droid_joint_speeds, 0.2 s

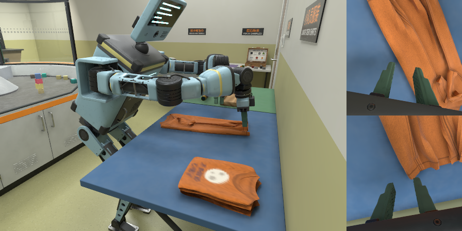R joints 121 11 -79 58 -101 87 -136, 680 -68 75, 18 9 -98, -5 100 8, 32. L joints 115 35 -71 103 90 -85 34, 534 94 105, 10 -33 -94, -54 -81 23, 32. Torso joints 318. Base. Camera 705 -1007 439, -34 87 -35, 93 36 0

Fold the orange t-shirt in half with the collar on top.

[-0.03, 0.07, 0.05, -0.01, 0.07, 0.00, -0.07, 0.68, 0.07, -0.27, -0.08, -0.59, -0.18, -0.09, 0.30, 0.68, 0.000, 0.000, 0.000, 0.00]
